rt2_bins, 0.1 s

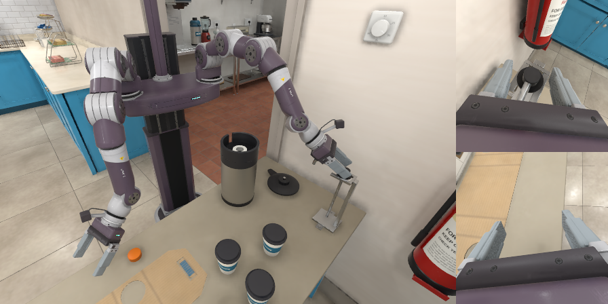R 474 -463 77, 35 -72 -60, -90 -44 0, 94. L 721 344 269, 71 43 -56, 52 -85 1, 62. Base. Camera 989 -297 733, -69 44 -58, 53 85 1

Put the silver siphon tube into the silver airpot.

0 128 128 128 128 128 128 0 128 128 128 128 128 128 196 128 128 128
